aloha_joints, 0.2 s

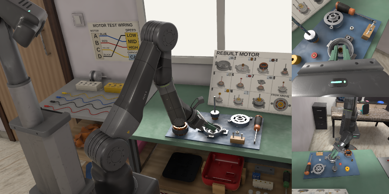R joints 20 50 114 -142 35 -13, 553 -213 35, 50 -56 -66, -75 -66 0, 15. Torso joints 394. Base. Camera -550 -576 813, 75 48 -45, 48 -87 -13
[0.356, 0.865, 1.990, -2.474, 0.608, -0.234, 0.13, 0.394, 0.000, 0.000, 0.000]

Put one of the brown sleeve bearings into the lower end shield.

[0.356, 0.863, 1.990, -2.472, 0.604, -0.236, 0.27, 0.394, 0.000, 0.000, 0.000]
